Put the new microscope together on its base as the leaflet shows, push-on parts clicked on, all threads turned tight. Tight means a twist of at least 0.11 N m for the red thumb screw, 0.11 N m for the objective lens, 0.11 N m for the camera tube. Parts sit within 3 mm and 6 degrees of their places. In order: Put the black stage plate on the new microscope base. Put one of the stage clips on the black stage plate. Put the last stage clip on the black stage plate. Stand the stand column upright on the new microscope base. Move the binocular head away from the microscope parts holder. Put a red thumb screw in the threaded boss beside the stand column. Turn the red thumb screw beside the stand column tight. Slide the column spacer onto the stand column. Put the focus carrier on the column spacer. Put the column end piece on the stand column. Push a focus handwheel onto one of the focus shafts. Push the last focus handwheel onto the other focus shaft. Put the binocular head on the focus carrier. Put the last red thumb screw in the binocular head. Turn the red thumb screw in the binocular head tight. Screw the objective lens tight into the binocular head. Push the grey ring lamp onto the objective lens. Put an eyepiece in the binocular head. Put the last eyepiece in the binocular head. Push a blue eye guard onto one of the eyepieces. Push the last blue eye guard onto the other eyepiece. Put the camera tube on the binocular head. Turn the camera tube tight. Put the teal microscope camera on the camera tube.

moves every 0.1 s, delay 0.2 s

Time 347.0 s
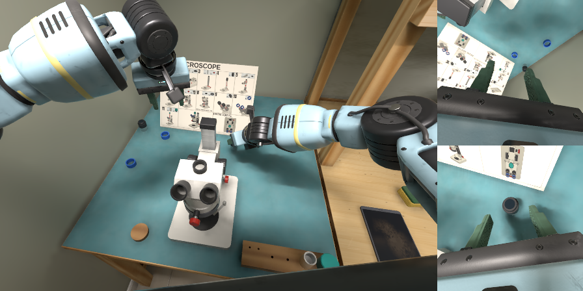C547 R519639395477577560593501536066e575555314 L466577363491594534403500474054e409538300 E494547

R499507507501500499486
R497514513
R494518514
R494517514
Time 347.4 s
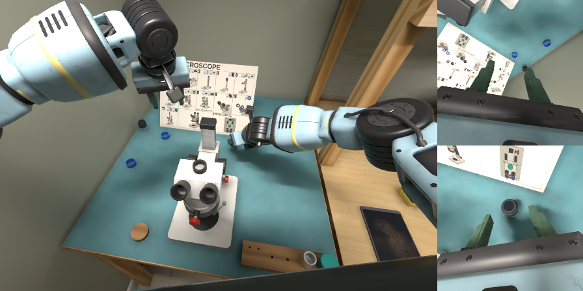C547 R518643398477576560593500536052e570558314 L466577363491594534403499474054e409539300 E494547

R495516513e478526494
R496514511
R498509506
hold
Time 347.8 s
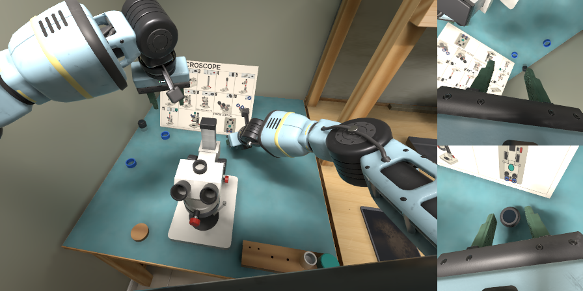C547 R516649403477577560593500536052e561568312 L466577363491594534403499474054e410539300 E494547

hold
hold
R500501500500500500474
hold
R500500500
